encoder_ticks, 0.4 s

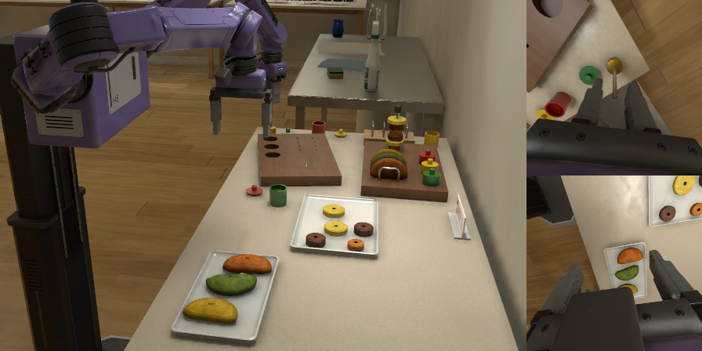R joints 127 45 66 112 -33 -101 2, 446 -153 263, 0 0 -100, 100 0 0, 94. L joints 131 17 -50 91 51 -58 -11, 387 606 123, 0 0 -100, -70 71 0, 32. Torso joints 810. Base. Camera 692 -1301 649, -16 91 -39, 98 17 1
3495,2558,2800,3321,1668,893,2065,94,3543,2246,1481,3084,2633,1386,1920,32,810,0,0,2048

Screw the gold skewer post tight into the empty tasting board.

3494,2559,2800,3322,1666,894,2065,94,3477,2282,1520,3065,2653,1447,1880,32,811,0,0,2048
